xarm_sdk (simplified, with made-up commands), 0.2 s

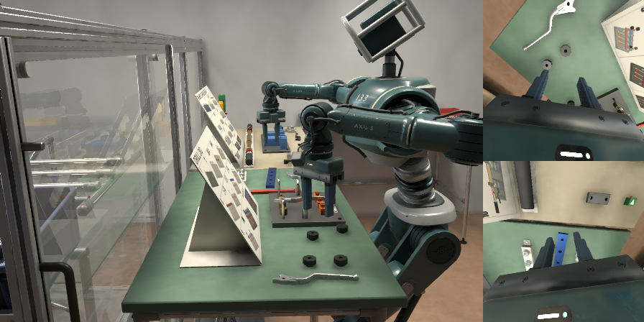R 366 -467 122, 0 -1 -100, -95 -30 0, 38. L 298 402 134, -1 0 -100, 63 -77 -1, 56. Base. Camera 441 1391 493, 3 -97 -24, -100 -2 -4
right.set_servo_cartesian([366.3, -467.4, 122.5, -179.9, -0.5, -72.3])
right.set_gripper_position(293)
left.set_servo_cartesian([297.6, 401.8, 134.0, -179.7, 0.2, 39.3])
left.set_gripper_position(432)
base.move(0.0, 0.0, 0.0)

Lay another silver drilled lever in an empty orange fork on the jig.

right.set_servo_cartesian([366.0, -466.7, 123.1, -179.9, -0.6, -72.3])
left.set_servo_cartesian([297.2, 402.5, 133.8, -179.8, 0.2, 39.3])
base.move(-11.3, 27.7, 0.0)
